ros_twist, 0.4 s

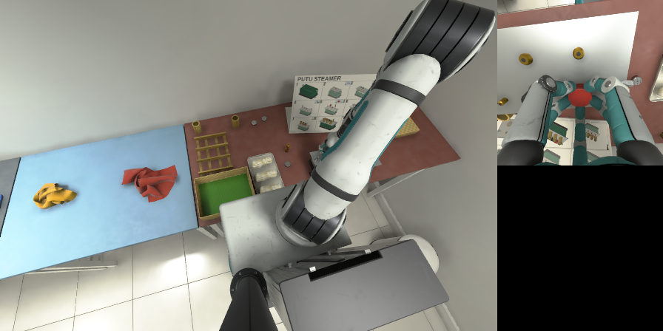R 332 -314 126, 1 1 -100, 87 49 1, 32, tips 0 -24 146, 23 -8 146, 14 19 146, -14 19 145, -23 -7 146. Base. Camera -1 170 937, 42 -12 -90, -27 -96 0

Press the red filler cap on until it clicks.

twist: {linear: {x: 0.001, y: -0.002, z: 0.023}, angular: {x: 0.00, y: 0.00, z: 0.00}}
gripper: {position: 0.017}
thumb: {thumb_x: 0.000, thumb_y: 0.000, thumb_z: 0.000}
index: {index_x: 0.005, index_y: 0.001, index_z: 0.005}
middle: {middle_x: -0.007, middle_y: 0.002, middle_z: -0.003}
ring: {ring_x: 0.000, ring_y: 0.000, ring_z: 0.000}
little: {little_x: 0.005, little_y: 0.004, little_z: -0.005}
cmd_vel: {linear: {x: 0.000, y: 0.000}, angular: {z: 0.000}}
